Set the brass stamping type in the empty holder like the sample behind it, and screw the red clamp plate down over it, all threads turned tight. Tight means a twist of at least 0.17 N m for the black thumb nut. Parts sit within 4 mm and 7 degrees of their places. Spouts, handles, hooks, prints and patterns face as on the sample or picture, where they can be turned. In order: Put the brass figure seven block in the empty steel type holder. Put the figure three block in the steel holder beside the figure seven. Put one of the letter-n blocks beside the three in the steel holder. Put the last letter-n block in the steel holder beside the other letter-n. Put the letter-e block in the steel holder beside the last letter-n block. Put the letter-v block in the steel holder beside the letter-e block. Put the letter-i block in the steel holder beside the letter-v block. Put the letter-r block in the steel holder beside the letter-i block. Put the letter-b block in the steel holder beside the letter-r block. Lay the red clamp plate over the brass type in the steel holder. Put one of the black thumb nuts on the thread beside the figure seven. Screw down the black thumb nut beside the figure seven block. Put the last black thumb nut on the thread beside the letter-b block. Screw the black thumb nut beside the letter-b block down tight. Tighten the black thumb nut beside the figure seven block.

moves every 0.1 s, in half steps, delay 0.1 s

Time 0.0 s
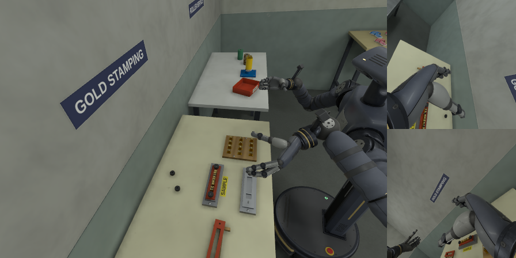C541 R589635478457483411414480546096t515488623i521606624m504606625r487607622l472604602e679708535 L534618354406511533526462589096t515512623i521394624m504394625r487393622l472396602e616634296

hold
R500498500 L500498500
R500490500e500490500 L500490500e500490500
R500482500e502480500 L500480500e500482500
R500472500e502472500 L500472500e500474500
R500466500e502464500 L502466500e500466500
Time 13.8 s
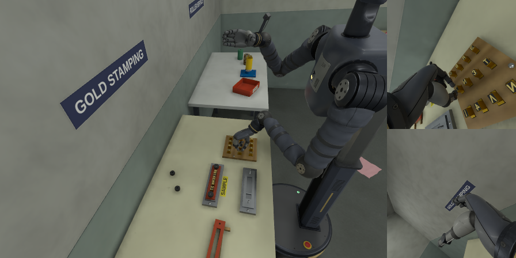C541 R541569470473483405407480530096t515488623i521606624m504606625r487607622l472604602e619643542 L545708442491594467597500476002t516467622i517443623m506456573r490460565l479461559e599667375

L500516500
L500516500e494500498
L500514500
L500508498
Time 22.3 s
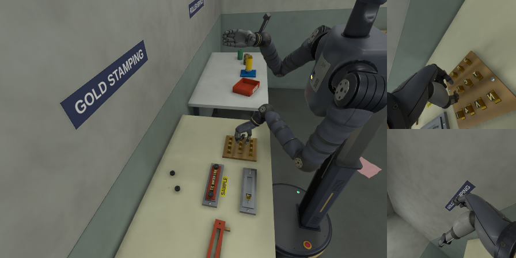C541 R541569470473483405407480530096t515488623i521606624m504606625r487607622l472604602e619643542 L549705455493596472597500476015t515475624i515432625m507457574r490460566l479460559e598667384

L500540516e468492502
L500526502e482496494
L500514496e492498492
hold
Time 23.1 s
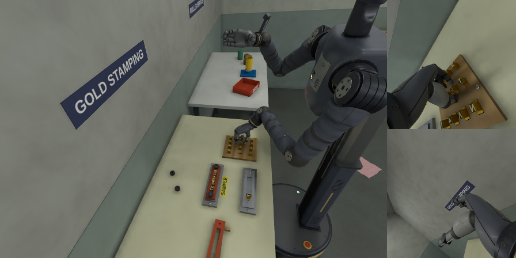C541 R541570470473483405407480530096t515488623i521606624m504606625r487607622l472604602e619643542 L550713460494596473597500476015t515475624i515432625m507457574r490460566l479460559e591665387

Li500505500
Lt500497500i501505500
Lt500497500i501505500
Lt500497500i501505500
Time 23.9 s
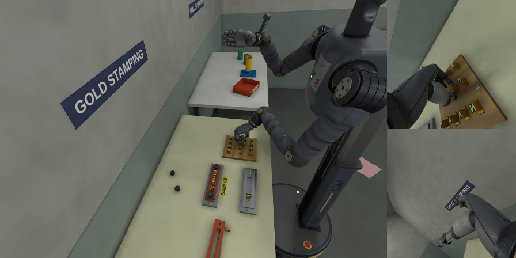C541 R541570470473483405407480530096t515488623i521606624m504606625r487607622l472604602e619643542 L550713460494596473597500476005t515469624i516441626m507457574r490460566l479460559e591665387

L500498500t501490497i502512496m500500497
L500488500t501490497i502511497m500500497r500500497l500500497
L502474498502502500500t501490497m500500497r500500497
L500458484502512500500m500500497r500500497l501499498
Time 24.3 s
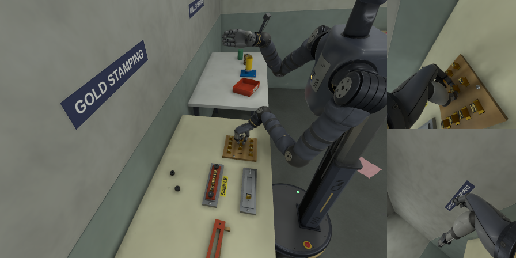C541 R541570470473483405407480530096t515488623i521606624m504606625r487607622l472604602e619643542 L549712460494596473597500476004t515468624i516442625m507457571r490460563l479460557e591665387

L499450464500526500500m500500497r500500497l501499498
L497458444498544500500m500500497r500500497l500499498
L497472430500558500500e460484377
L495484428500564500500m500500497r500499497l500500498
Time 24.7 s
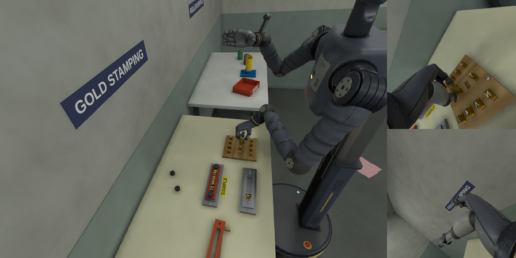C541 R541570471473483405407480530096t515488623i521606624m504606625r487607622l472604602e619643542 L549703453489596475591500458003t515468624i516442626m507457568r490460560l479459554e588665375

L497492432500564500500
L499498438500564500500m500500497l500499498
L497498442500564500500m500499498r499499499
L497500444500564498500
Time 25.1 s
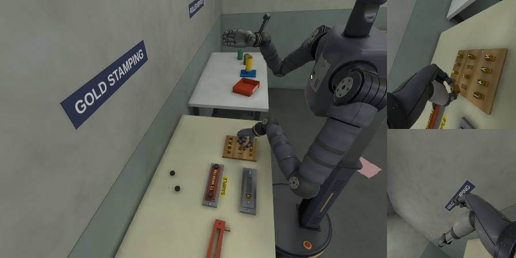C541 R541570470473483405407480530096t515488623i521606624m504606625r487607622l472604602e619643542 L548701438478596483560500420003t515468624i516442626m507456565r491459557l479459552e580656347

L495502444500566498500e451412411
L495502446500566498500m500499499r500498499e449406425
L495500446500566498500e451404439
L495500448500566498500e449402455
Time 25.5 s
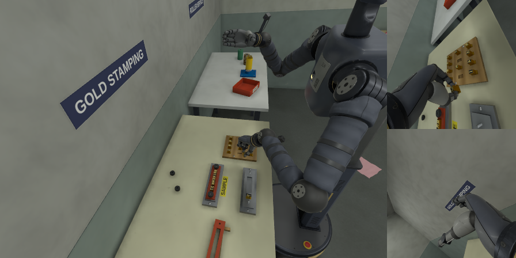C541 R541569470473483405407480530096t515488623i521606624m504606625r487607622l472604602e619643542 L548701428472596493521499402004t515468624i516442626m507455563r490458556l478458551e570638327

L493500448500562498500e448404473
L493500454502556498500e450412487
L493502460500550498500e454426501
L491502462498546500500
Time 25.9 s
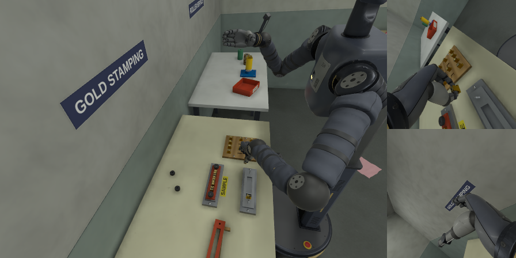C541 R541570470473483405407480530096t515488623i521606624m504606625r487607622l472604602e619643542 L548701416474596509468500405004t515468624i516442626m507455563r490457556l478458551e560618320

L491502462500546500500
L493502460500548500500
L495500458500554500500
L495498452500560498500
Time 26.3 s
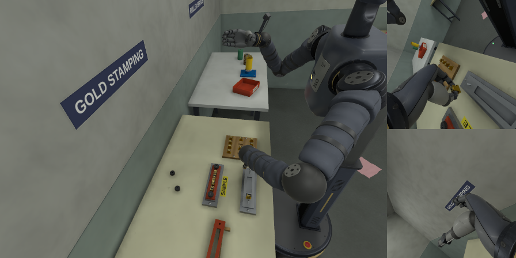C541 R541570470473483405407480530096t515488623i521606624m504606625r487607622l472604602e619643542 L546701408478596517438499422004t515468624i516442626m507455563r490457556l478458551e556610319

L495498448500564498500
L493500446500566500500e488494510
L493500442500566500500e484492512
L491500438500566500500e486494512
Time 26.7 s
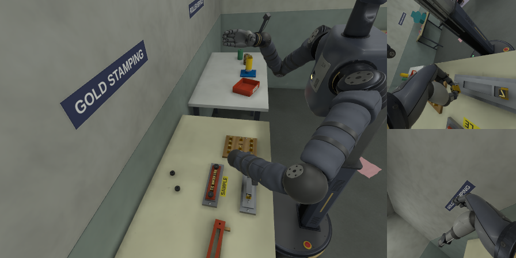C541 R541569470473483405407480530096t515488623i521606624m504606625r487607622l472604602e619643542 L546701397488596525409500458004t515468624i516442626m507455563r490457556l478458551e556610320

L491502432500566500500e488494510
L491506428498564502500
L493512436498554502500
L495516456498536500500
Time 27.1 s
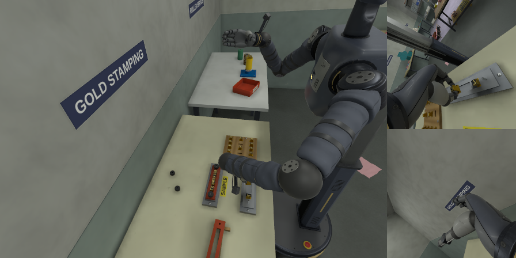C541 R541570470473483405407480530096t515488623i521606624m504606625r487607622l472604602e619643542 L545701385500596529400500500004t515468624i516442626m507455563r490457556l478458551e554608321

L498516476498520500500
hold
hold
hold
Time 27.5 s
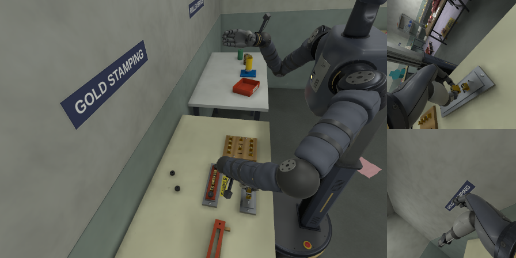C541 R541570470473483405407480530096t515488623i521606624m504606625r487607622l472604602e619643542 L544704376507596528403500524004t515468624i516442626m507455563r490457556l478458551e553609322

L500508498498500498500
L502518498498498496500
L502524496498498496500
L498522496
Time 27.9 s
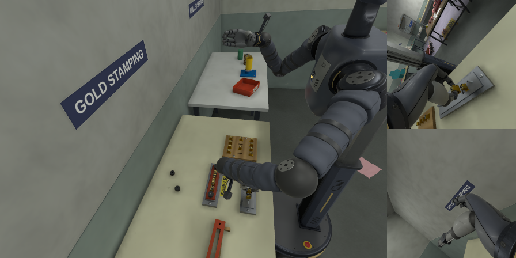C541 R541569470473483405407480530096t515488623i521606624m504606625r487607622l472604602e619643542 L545706376508596526403502523004t515468624i516442626m507455563r490457556l478458551e552610323

L498520498
L500516500500500500500
L502514500
L500512500
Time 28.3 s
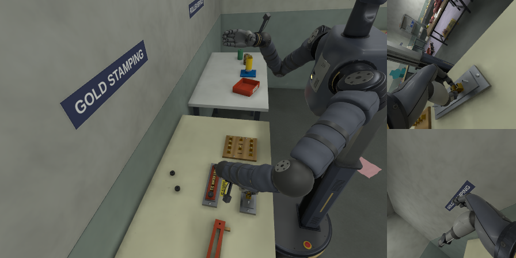C541 R541570470473483405407480530096t515488623i521606624m504606625r487607622l472604602e619643542 L544710375509596526403503523004t515468624i516442626m507455563r490457556l478458551e552613325

hold
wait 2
Lt501495499i501505498
Lt500499500i500501500
Lt500501500i500499500
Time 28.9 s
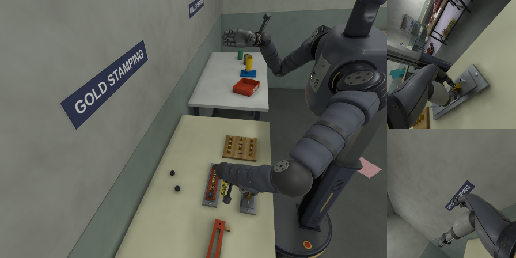C541 R541570470473483405407480530096t515488623i521606624m504606625r487607622l472604602e619643542 L544712375509596526403503523005t515468624i516442626m507455563r490457556l478458551e552614326

Lt500503500i500497500
Lt500504500i500496500
Lt500507500i499491500m500500502r500501502l500501501
Lt500504500i499493500m500503504r500504503l500500503
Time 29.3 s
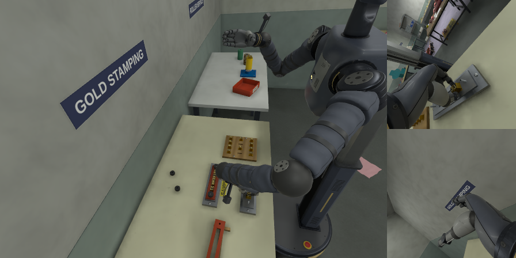C541 R541570470473483405407480530096t515488623i521606624m504606625r487607622l472604602e619643542 L544712375509596526403503523009t515471624i516439626m507455562r490457556l478458551e552614326

Lm500501506r500501505l500501504
Lm499500506r500501504l501503504
Lm499500506r500499505l501502505
L500492500m500500502
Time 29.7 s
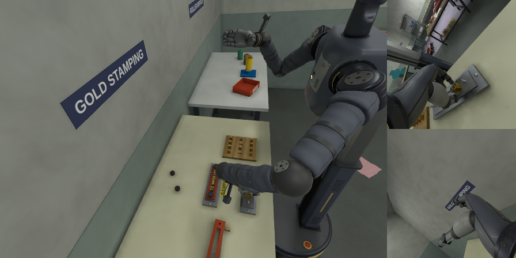C541 R541570470473483405407480530096t515488623i521606624m504606625r487607622l472604602e619643542 L544712375509596526403503523016t515475624i515431626m507456569r490459561l478460555e552614326

L500482500m500500502r500500503
L502472514498494500500m500500502r500500502l500500501e496482496
L507464540494484500500l500500501e492480500
L509466568492468500500m500500502r500501501e490492508
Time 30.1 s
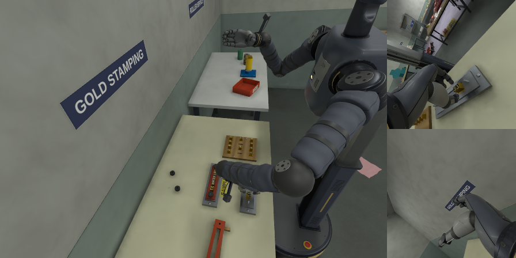C541 R541569470473483405407480530096t515488623i521606624m504606625r487607622l472604602e619643542 L545708376508596526402503521016t515475624i515431626m506457572r490459565l479461559e552612325

L509478588490450500500e490504514
L505490594490440500500e492508514
L503496588492436500500e494508512
L503498580494434500500
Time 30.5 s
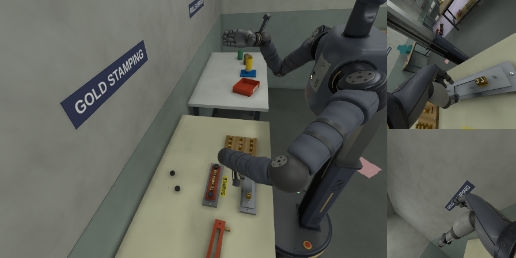C541 R541570470473483405407480530096t515488623i521606624m504606625r487607622l472604602e619643542 L546703394500598520401503487016t515475624i515431626m506457574r490460566l478461559e549612328

L505500574496434498500
L507500570498436498500
L507500566498436500500e496502506
L505502560498438500500
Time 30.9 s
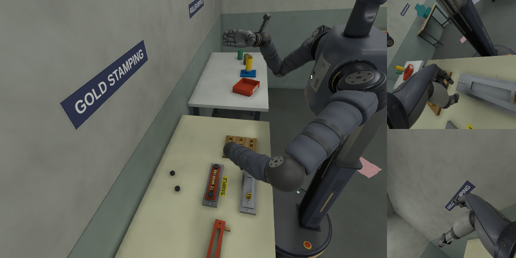C541 R541569470473483405407480530096t515488623i521606624m504606625r487607622l472604602e619643542 L546703410493599514419502442016t515475624i515431626m506457574r490460566l478461559e549614329

L505502554498442500500
L509500548498444500500
L511498544500448500500e504516506
L513498542502450500500e526548496
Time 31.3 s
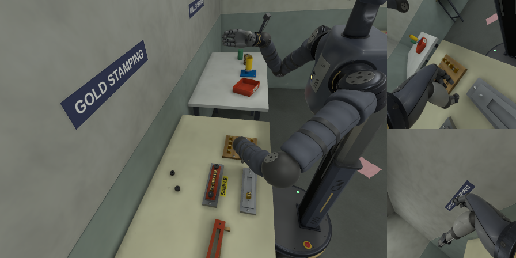C541 R541570470473483405407480530096t515488623i521606624m504606625r487607622l472604602e619643542 L547704421489599508447501415016t515475624i515431626m506457574r490460566l478461559e547613333

L513502540500450500500e540568493
L513500542500446500500
L515500544500440502500
L517502546500436504500
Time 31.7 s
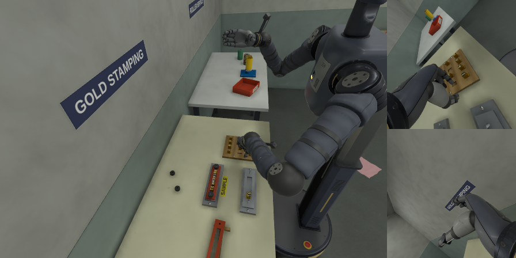C541 R541569470473483405407480530096t515488623i521606624m504606625r487607622l472604602e619643542 L550703431487599503487501401016t515475624i515431626m506457574r490460566l478461559e554626332

L517502546498434504500
L519500546498434504500
L523498548498434506500
L527500548496434506500e563578587
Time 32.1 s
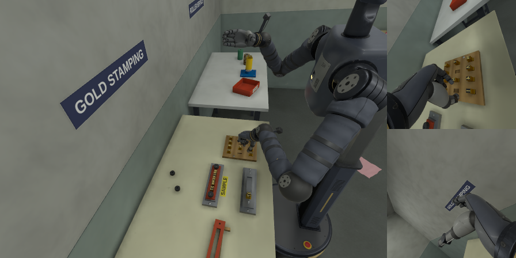C541 R541569470473483405407480530096t515488623i521606624m504606625r487607622l472604602e619643542 L553703440486599496529501404016t515475624i515431626m506457574r490460566l478461559e568646340

L529502548494434506500e561568601
L531504550492434506500e564558613
L533506556492434504500e566546625
L535510564490434504500e566532637
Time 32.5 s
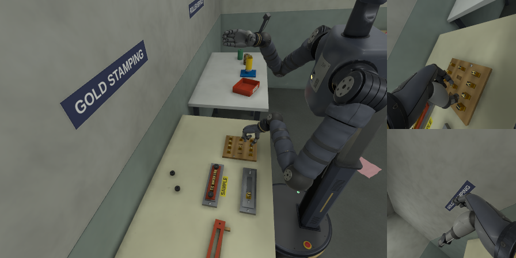C541 R541569470473483405407480530096t515488623i521606624m504606625r487607622l472604602e619643542 L559703452487598486575501434016t515475624i515431626m506457574r490460566l478461559e581661361

L533520562488440504500e554514633
L525534550490458504500e521496602
L514542532494476502500e495488562
L504536512e486492528
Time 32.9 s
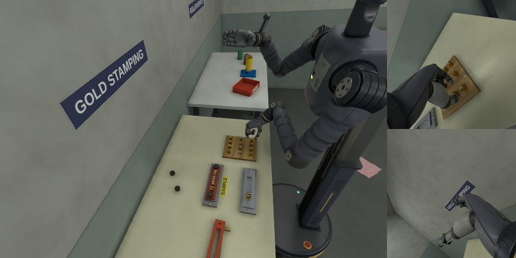C541 R541569470473483405407480530096t515488623i521606624m504606625r487607622l472604602e619643542 L566706463492597476595500469016t515475624i515431626m506457574r490460566l478461559e591665387

L500524500498498500500e488496508
L500512498500500500500e492498502
hold
hold
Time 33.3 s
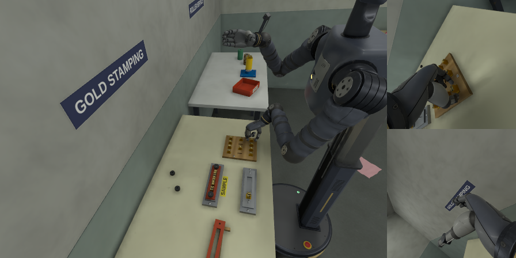C541 R541570470473483405407480530096t515488623i521606624m504606625r487607622l472604602e619643542 L566713465493596473597500476016t515475624i515431626m506457574r490460566l478461559e589664391

hold
Lt500496501i500506500
hold
Lt500495500i500507500
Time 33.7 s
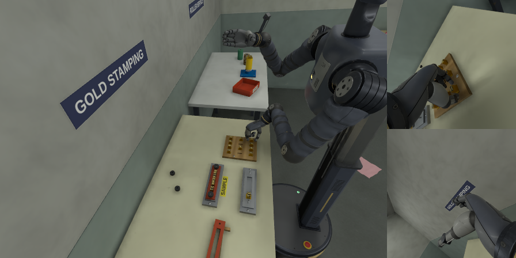C541 R541570470473483405407480530096t515488623i521606624m504606625r487607622l472604602e619643542 L567713465493596473597500476015t515474624i515432626m506457574r490460566l478461559e589664391

Lt500494500i500507500
Lt500494500i501507500
Lt500495500i501507500
Lt500497498i501505498
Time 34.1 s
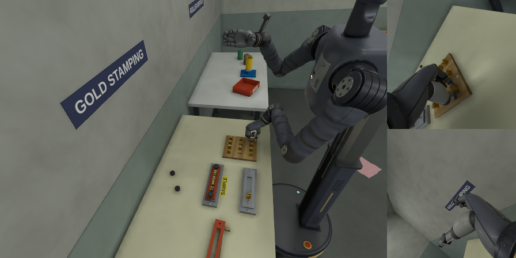C541 R541570470473483405407480530096t515488623i521606624m504606625r487607622l472604602e619643542 L567713465493596473597500476005t515469625i515440626m506457574r490460566l478461559e589664391

Lt500493497i501509496m500500498r500499499l501500499
Lt501488496i502513495m500500497r500500497l501500497
Lm500500497
L502496500m500500497r500500497l501500497
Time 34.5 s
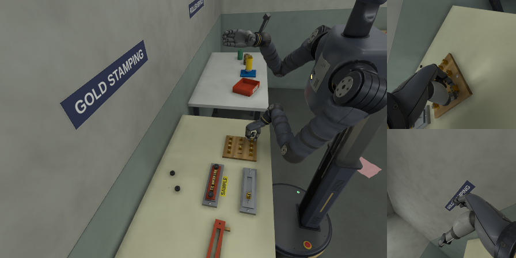C541 R541570470473483405407480530096t515488623i521606624m504606625r487607622l472604602e619643542 L566713465493596473597500476004t515468624i516442626m506456573r490460565l479461559e589664391

L502486500m500500497r500500497e490496502
L500472494m500500497r500500497l500500498e482494496
L496454478m500500497r500500497l500500498e480496482
L487446458e477500462
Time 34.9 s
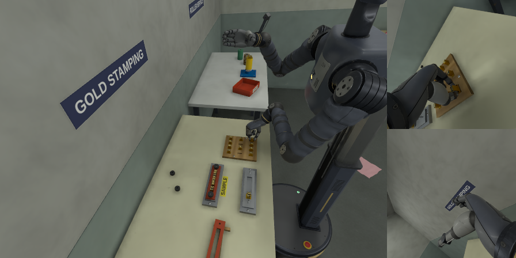C541 R541569470473483405407480530096t515488623i521606624m504606625r487607622l472604602e619643542 L567710465493596473597500476003t515468624i516442626m506456569r491460561l479461555e587663391

L481458428m500500497r500499497l500499498e477502434
L477474406e479500412
L473488398m500500497l500499498e483494402
L473496398m500499498r499499499e487488398
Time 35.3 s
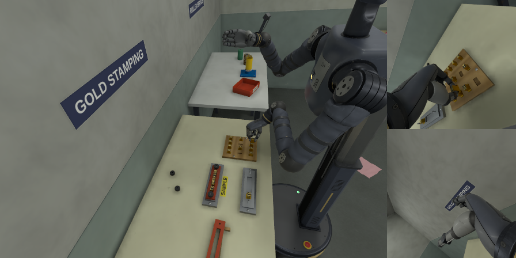C541 R541570471473483405407480530096t515488623i521606624m504606625r487607622l472604602e619643542 L564702454493596474597500476004t515468624i516442626m507456566r491460558l479460553e582663377

L475500398e489482398
L475500398e493476396
L473500398m500500499r500498499l500499499e495468396
L473500398e499460398
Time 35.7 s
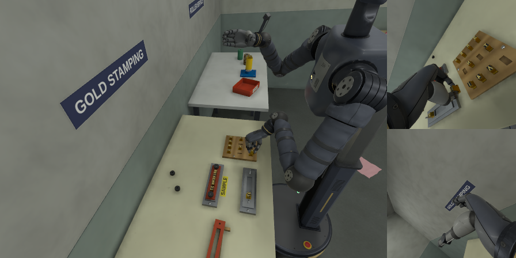C541 R541570470473483405407480530096t515488623i521606624m504606625r487607622l472604602e619643542 L558701431493596474597500476004t515468624i516442626m507455563r490459557l479459551e580659354

L475500398e501452400
L475500398e505442402
L475500398e507434404
L475500400e509430412
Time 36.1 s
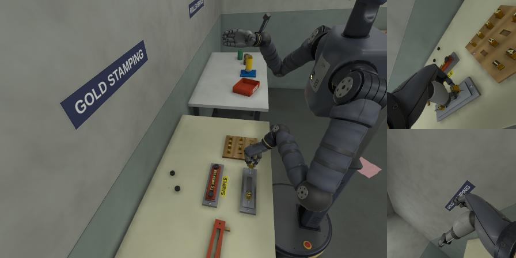C541 R541569470473483405407480530096t515488623i521606624m504606625r487607622l472604602e619643542 L552701406493596473597500476004t515468624i516442626m507455563r490457556l478458551e580648331

L475502406e511430422
L477506418e511436438
L487514444e509458462
L494516468
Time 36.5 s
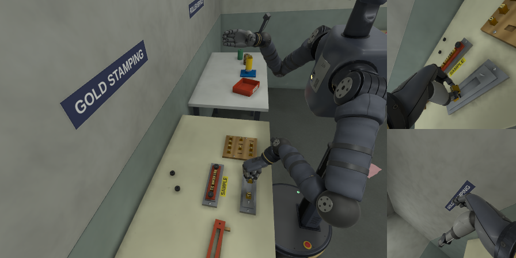C541 R541569470473483405407480530096t515488623i521606624m504606625r487607622l472604602e619643542 L547702385493596473597500476004t515468624i516442626m507455563r490457556l478458551e583633314

L496510488
hold
hold
hold
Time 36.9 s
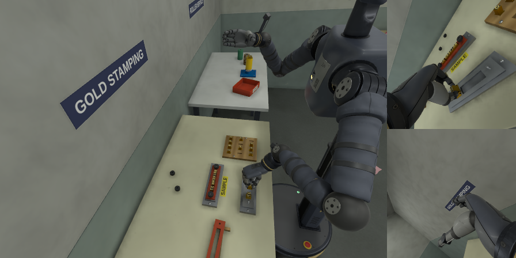C541 R541569470473483405407480530096t515488623i521606624m504606625r487607622l472604602e619643542 L545704381493596473597500476004t515468624i516442626m507455563r490457556l478458551e583631312

L500508500500498500500
L500518500502498500500
L500522500
L500522500
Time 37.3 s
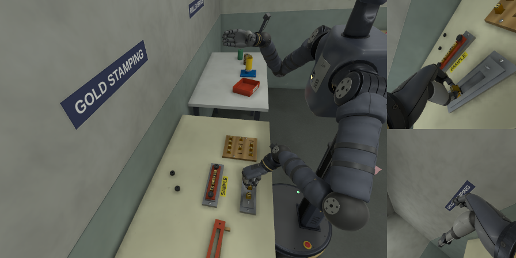C541 R541569470473483405407480530096t515488623i521606624m504606625r487607622l472604602e619643542 L545706381494596474597500477004t515468624i516442626m507455563r490457556l478458551e584632312

L500520500
L500516500
L500512498
L498512498
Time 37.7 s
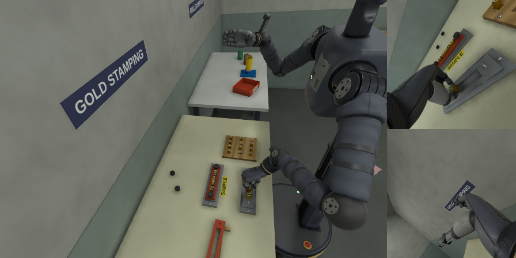C541 R541570470473483405407480530096t515488623i521606624m504606625r487607622l472604602e619643542 L545710381494596474597500477004t515468624i516442626m507455563r490457556l478458551e584633313

hold
L500502500t502488497
hold
hold
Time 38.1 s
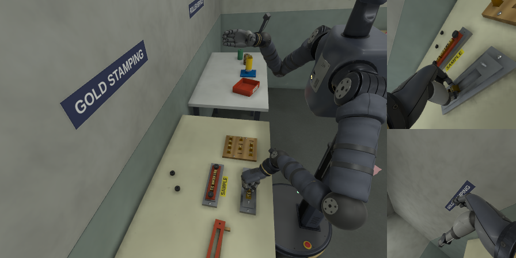C541 R541570470473483405407480530096t515488623i521606624m504606625r487607622l472604602e619643542 L545712381494596474597500477004t515468624i516442626m507455563r490457556l478458551e585634313

Lt501494498i501506498
L500498500t499500500i500501500
Lt500502500i500499500
Lt500503500i500497500
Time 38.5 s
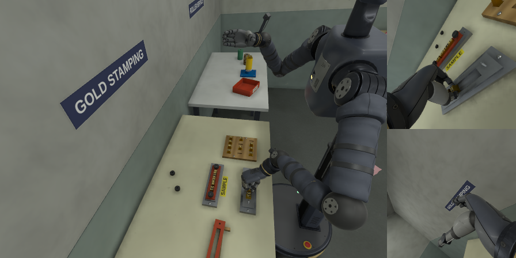C541 R541570470473483405407480530096t515488623i521606624m504606625r487607622l472604602e619643542 L545712381494596474597500477005t515468625i516441626m507455563r490457556l478458551e585634313

Lt500503500i499496500
Lt500507500i499491500m500500502r500501502l500501501
Lt500504500m500503504r500503503l501502505
Li500495499m500501507r500502506l500501504
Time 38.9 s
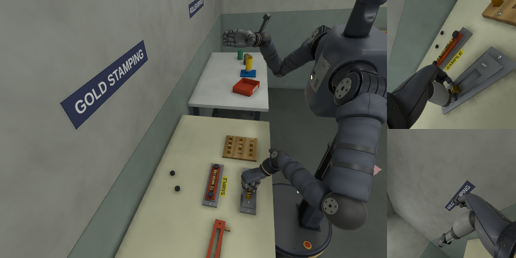C541 R541570470473483405407480530096t515488623i521606624m504606625r487607622l472604602e619643542 L545712381494596474597500477010t515472625i515438626m507455563r490457556l478458551e585634313

Lm500500504r500501504l501502504
Lm500500503l500501504
L500494500m500500502r500500502l501501504
L502482500r500500502l500499503
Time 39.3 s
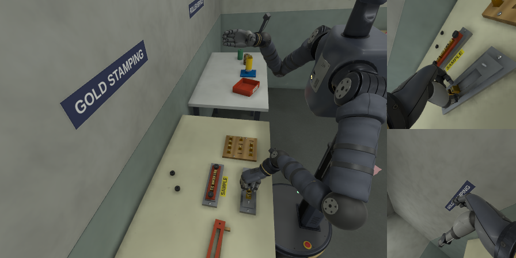C541 R541570470473483405407480530096t515488623i521606624m504606625r487607622l472604602e619643542 L545712381494596474597500477016t515475625i515431625m507457569r490460562l479461556e585634313

L502470514m500500502r500500502l500500502
L501464540m500500502r500500502
L501468570498500500500m500500502r500500502e477542546
L503480594m499500502r500500502e473562574
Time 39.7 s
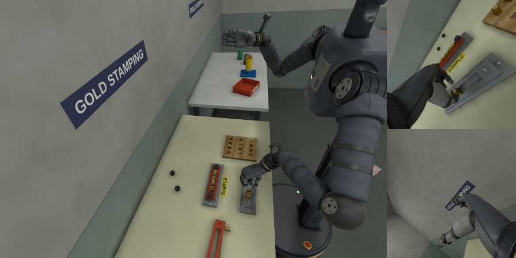C541 R541569470473483405407480530096t515488623i521606624m504606625r487607622l472604602e619643542 L545706385494596474597500477016t515475625i515431625m507457571r490460564l478461560e584635315

L505490606496500500500m499500502e475570592
L506496608496500502500m500499502e479568602
L506500608496500502500e482558608
L506500608496500500500i500501500e484548612
